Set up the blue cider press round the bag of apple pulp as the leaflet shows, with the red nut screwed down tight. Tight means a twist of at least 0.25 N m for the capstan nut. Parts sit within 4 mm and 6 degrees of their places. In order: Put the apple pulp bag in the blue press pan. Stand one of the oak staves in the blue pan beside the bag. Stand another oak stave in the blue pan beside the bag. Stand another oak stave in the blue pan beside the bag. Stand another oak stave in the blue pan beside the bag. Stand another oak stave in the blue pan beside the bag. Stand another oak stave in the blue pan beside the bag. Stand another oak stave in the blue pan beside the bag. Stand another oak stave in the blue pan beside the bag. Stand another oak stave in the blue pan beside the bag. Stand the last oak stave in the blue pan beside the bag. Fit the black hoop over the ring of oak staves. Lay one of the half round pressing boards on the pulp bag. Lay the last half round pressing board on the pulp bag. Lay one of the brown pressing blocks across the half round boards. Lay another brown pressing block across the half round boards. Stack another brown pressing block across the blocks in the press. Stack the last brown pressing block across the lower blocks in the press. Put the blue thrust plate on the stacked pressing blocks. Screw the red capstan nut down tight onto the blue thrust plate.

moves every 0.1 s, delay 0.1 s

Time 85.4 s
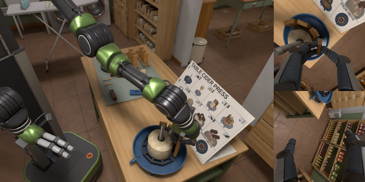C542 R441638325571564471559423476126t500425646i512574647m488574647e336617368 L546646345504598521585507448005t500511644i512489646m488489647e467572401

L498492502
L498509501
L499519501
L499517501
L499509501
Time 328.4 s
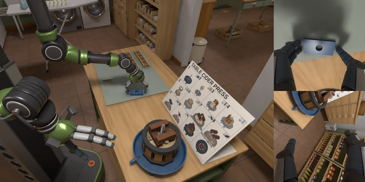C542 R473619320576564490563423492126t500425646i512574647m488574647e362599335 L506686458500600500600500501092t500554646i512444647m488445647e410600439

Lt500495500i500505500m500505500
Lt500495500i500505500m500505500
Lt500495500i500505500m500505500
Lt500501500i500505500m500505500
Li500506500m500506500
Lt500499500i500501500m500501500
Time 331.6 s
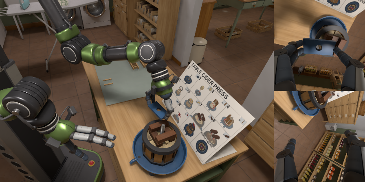C542 R474619320576564490563423492126t500425646i512574647m488574647e361599335 L528628365500600500549500413078t500547645i512451647m488451647e444591419

L507498466500512500500
L504509479500507500500
L501513490500504500500
hold
hold
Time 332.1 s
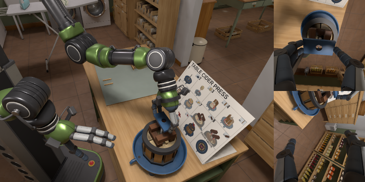C542 R473619320576564490563423492126t500425646i512574647m488574647e361599335 L530630355500600501538501408078t500547645i512451647m488451647e449587414

hold
hold
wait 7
L499505501
L499511500499500500500
L499517500
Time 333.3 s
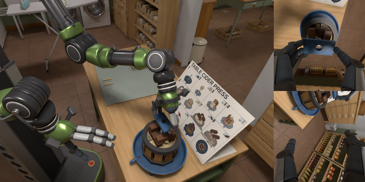C542 R473619320576564490563423492126t500425646i512574647m488574647e361599335 L530632355500600501538501407078t500547645i512451647m488451647e449587415

L499519500
L499519501
L499517501
L499511501
hold
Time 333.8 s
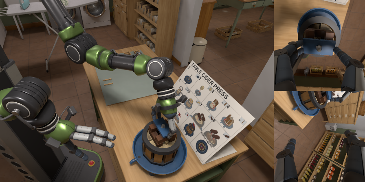C542 R474619320576564490563423492126t500425646i512574647m488574647e361599335 L530639355500600500538500407078t500547645i512451647m488451647e448588415

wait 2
Lt500487499i500510500m500511500
Lt500496500i500504500m500504500
Lt500501500i500499500m500499500
Lt500502500i500498500m500498500
Lt500503500i500497500m500497500
Lt500504500i500496500m500496500
Lt500506500i500495500m500495500
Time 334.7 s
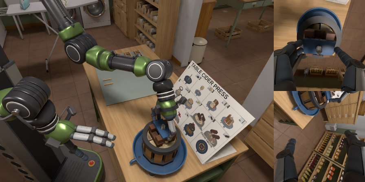C542 R473619320576564490563423492126t500425646i512574647m488574647e361599335 L530640355500600500538500407085t500550645i512448647m488448647e448588415

Li500498500m500498500
hold
hold
hold
L499494501
L499487501
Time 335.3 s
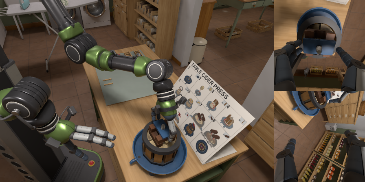C542 R473619320576564490563423492126t500425646i512574647m488574647e361599335 L530640355500600500538500407092t500555645i512446647m488445647e448588415

L499480501
L499477501
L499482500
L499489500
hold
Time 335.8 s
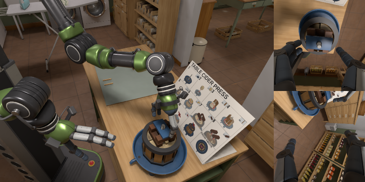C542 R473619320576564490563423492126t500425646i512574647m488574647e361599335 L530633355500600500538500407092t500555645i512446647m488446647e449588415

hold
L499499501
hold
L501496505502501499500t500491500i500509500m500508500
L504490512504503497500t500488500i500512500m500512500
L510486526509507492500t500488500i500512500m500512500
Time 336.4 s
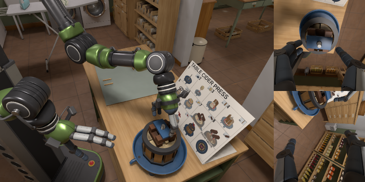C542 R473619320576564490563423492126t500425646i512574647m488574647e361599335 L530632356501600501537501407080t500549645i512452647m488451647e449587415

L516486543514512487500t500488500i500512500m500512500
L521491560520517482500t500495500i500503500m500503500
L524495571523520479500t500484498i500512499m500512499
L524499578525522478500t500499500i500501500m500501500
L524500581525523477500t500485497i500512498m500512498
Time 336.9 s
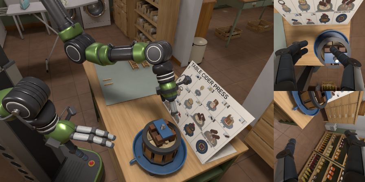C542 R473619320576564490563423492126t500425646i512574647m488574647e361599335 L540628379528593522518518403050t500533645i512465646m488465646e445591421

L521501583526523478500t500504501i500499501m500500501
L517501583526523479500
L513501584527523480500i500496501m500496501
L508500585528523481500
L503499586529523483500
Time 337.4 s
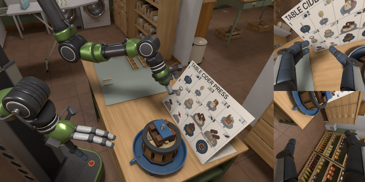C542 R473619320576564490563423492126t500425646i512574647m488574647e361599335 L549629413563569537497549413054t500536646i512465647m488465647e433597432

L498498587530523485500
L492498586530522488500
L487499586531522491500
L483501584531521495500
L481503581531520498500
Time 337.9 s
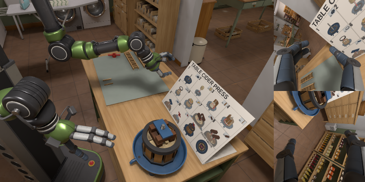C542 R473619320576564490563423492126t500425646i512574647m488574647e361599335 L547628449584541536484581444055t500536646i512464647m488464647e417600439

L478505577530519501500
L476506573530519503500
L474508570529518505500
L473510568529518506500
L471514567528518507500
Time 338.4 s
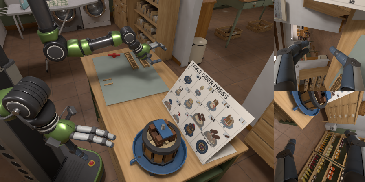C542 R474619320576564490563423492126t500425646i512574647m488574647e362599335 L539630479592530526472595487055t500536646i512464647m488464647e411600440

L469516567527519508500
L466519567527519509500
L464520567526520511500
L461523567525521514500
L458525567524522517500
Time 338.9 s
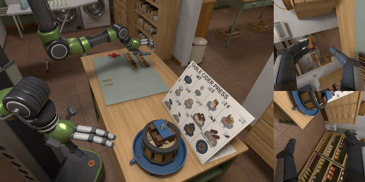C542 R474619320576564490563423492126t500425646i512574647m488574647e362599335 L526638506593535511463588532055t500536646i512464647m488464647e412600442

L454527567524523519500
L451528565523523521500
L448528563522524523500
L446527561521525525500
L443526558520526526500
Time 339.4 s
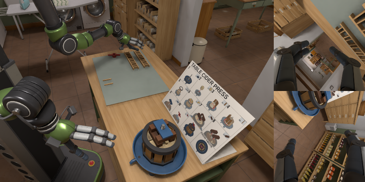C542 R474619320576564490563423492126t500425646i512574647m488574647e362599335 L507650532581559496460560569055t500536646i512464647m488464647e418599453

L441525556519526527500
L439525554518526528500
L438525552518526528500
L437526549518526529500
L436527547518526528500
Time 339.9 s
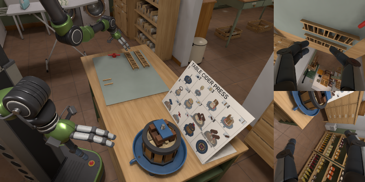C542 R474619320576564490563423492126t500425646i512574647m488574647e362599335 L482662555550586490475525593055t500536646i512464647m488464647e421595467

L441528542517524526500
L449528535516520522500
L463527524512515516500
L478525514508509510500
L489520505
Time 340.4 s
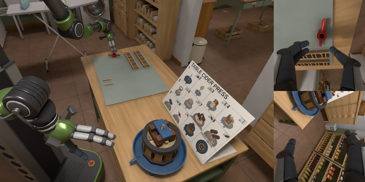C542 R473619320576564490563423492126t500425646i512574647m488574647e362599335 L463674569523597499497502600055t500536646i512464647m488464647e422592476

L496512501
hold
hold
hold
hold
hold
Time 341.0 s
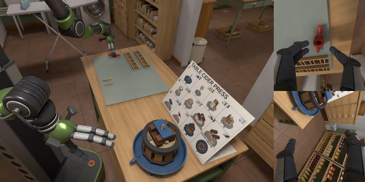C542 R474619320576564490563423492126t500425646i512574647m488574647e362599335 L462677570521598500498500600055t500536646i512464647m488464647e422591477

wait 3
L499499499
hold
hold
L499507498t500495500i500505500m500505500
L499514498501500500500
L499520498t500495500i500505500m500505500
L499519499t500495500i500505500m500505500
L499515499t500495500i500505500m500505500
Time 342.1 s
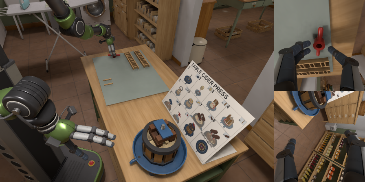C542 R474619320576564490563423492126t500425646i512574647m488574647e362599335 L462683569521598500498500600044t500531646i512470647m488469647e423590479

L499509500t500495500i500506500m500505500
Lt500494500i500505500m500506500
L499501499t500495500i500505500m500506500
Lt500495500i500505500m500506500
Lt500494500i500506500m500506500
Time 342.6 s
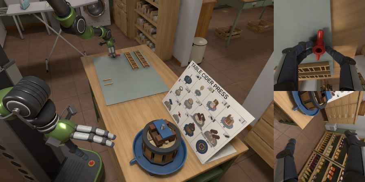C542 R474619320576564490563423492126t500425646i512574647m488574647e362599335 L462685569521598501498500600030t500524646i512476647m488477647e424589480

Lt500499500i500501500m500506500
Lt500496499i500503499m500503499
Lt500490496i500508497m500507497
Lt500485494i500511496m500509496
L499493500t500488495i500508497m500508497
L499483500t500489497i500509498
L501473494t500491497i500510497
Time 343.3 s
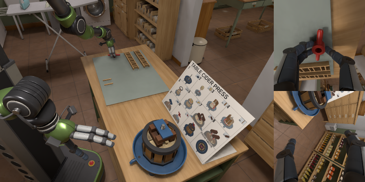C542 R474619320576564490563423492126t500425646i512574647m488574647e362599335 L462684570521598501499500600025t500521645i512477647m488479646e423590479

L504468483500501500500
L510467466500502500500t500490497
L516468448500504500500t500488496i500511497m500510497
L521471433500504500500t500486495i500513496
L524473424499505500500m500511496
